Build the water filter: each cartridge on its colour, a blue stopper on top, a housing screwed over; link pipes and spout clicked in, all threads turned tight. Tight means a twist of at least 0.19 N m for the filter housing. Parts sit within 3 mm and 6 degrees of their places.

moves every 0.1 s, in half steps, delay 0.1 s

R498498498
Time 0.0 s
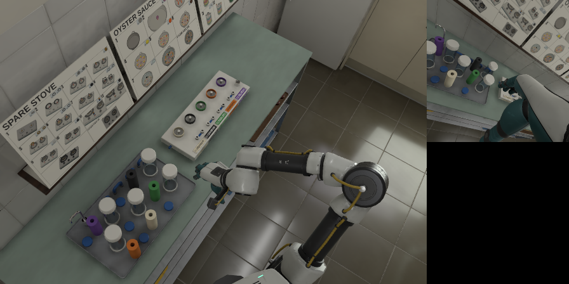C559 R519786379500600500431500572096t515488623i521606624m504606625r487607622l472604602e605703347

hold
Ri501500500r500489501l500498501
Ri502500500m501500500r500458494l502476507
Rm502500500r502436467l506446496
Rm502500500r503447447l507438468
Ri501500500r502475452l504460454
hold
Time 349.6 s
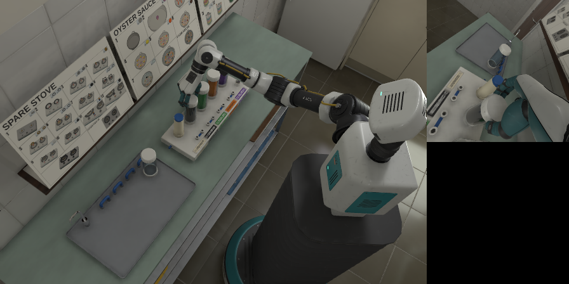C559 R502823493500600501431501428051t514514625i524580625m506580625r490540559l479540554e588787480

R501498496500600502500t504521497r500501498l500501498
R502498498500600500500
R502498498500602500500
R502498498500606500500t504521496r499502499
R502498498502608500500
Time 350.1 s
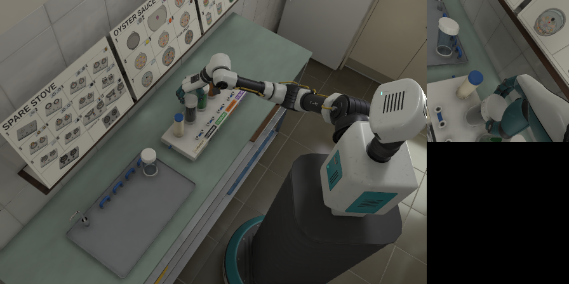C559 R502823493500600500400500504051t514514625i523580626m506580625r490542556l478541551e602797478

R502498498502610498500
R504498497502612498500
R504498497502612498500
R504498497502612498500
R504496497501610496500
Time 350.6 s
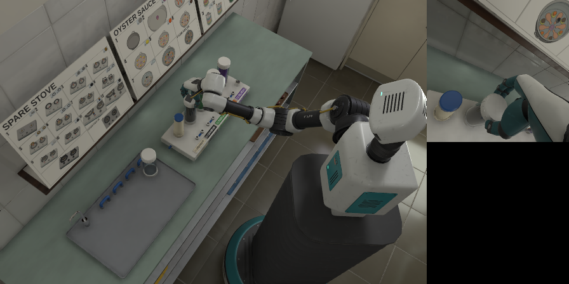C559 R502824493499600499443500582051t516514624i524580626m506580625r489543556l478542551e589807456

R504496497501612496500
R504496497499612496500
R506496497502586498500t507520497m498488498
R506494497502544498500t513520497i497489498
Rt516520497
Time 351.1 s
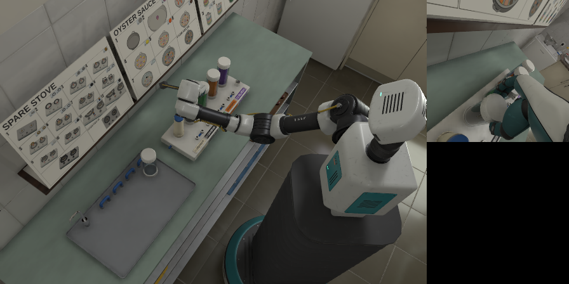C559 R502824493500600500527500596049t507516623i525580626m507580625r489543556l478542551e570797444

hold
Rt517521497
Rt512515498i498492499m500494498
Rt504504500i499498500m500498500
Rt500499500i500501500m500501500
Rt500496500i500503500m500503500
Rt501494500i500505500m500505500
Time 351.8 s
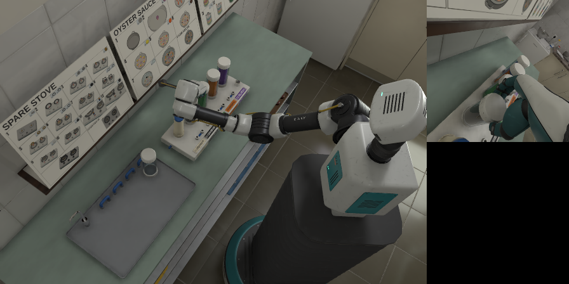C559 R503824493501600500532500595051t507514624i525580625m506579626r489543556l478542551e568796444

Rt505491501i499509500m501509500r500499502l500499504
Rt506494501i499505500m501508500r500498506l500499503
Rm501504500r500498504l501498506
R504492497t504500500r500498506
R501480496500498500500r500499505l500500503
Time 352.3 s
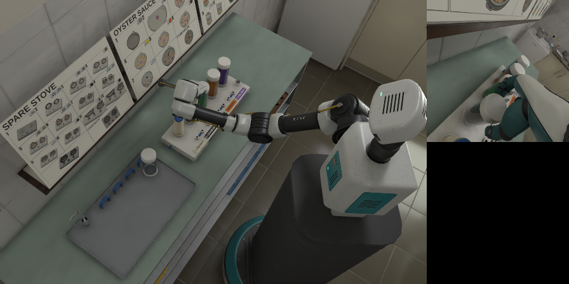C559 R502824493501600500533500594068t513505625i524588625m506588626r490541560l478540555e568796443

R499466492500494500500l500500502
R491452481500484500500
R480450467500476500500r500500501l501500501
R464454441500468500500r500500501l501500501
R448460422500464500500
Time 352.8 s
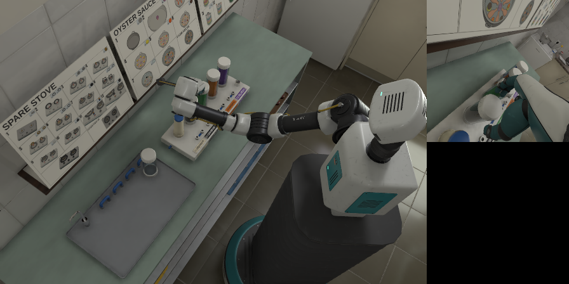C559 R500816490501600500524500597067t515506624i524588625m507588626r490540565l478539559e566795442

R439468407500462500500
R437476403500464500500
R438490401500464502500
R441502403500464502500
R443516402500464502500
